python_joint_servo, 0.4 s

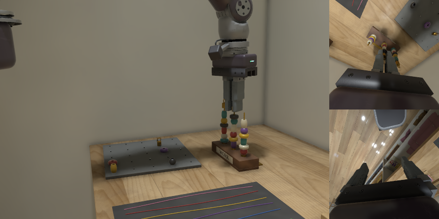R joints -13 4 41 115 0 19 13, 324 -128 221, 0 0 -100, 0 100 0, 94. L joints 50 58 17 64 0 42 20, 380 577 137, 0 1 -100, -94 33 0, 11. Torso joints 821. Base. Camera 590 -124 291, -49 85 -21, 87 49 -4
right.servo_j([-0.229, 0.076, 0.724, 2.005, 0.000, 0.339, 0.229])
right.gripper.move(0.094)
left.servo_j([0.881, 1.011, 0.289, 1.110, -0.003, 0.725, 0.352])
left.gripper.move(0.011)
torso.move(0.821)
base.move(0.000, 0.000, 0.000)

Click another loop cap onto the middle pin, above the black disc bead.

right.servo_j([-0.234, 0.075, 0.719, 2.002, -0.003, 0.347, 0.237])
left.servo_j([0.882, 1.049, 0.291, 1.090, -0.002, 0.720, 0.350])
left.gripper.move(0.000)
torso.move(0.819)
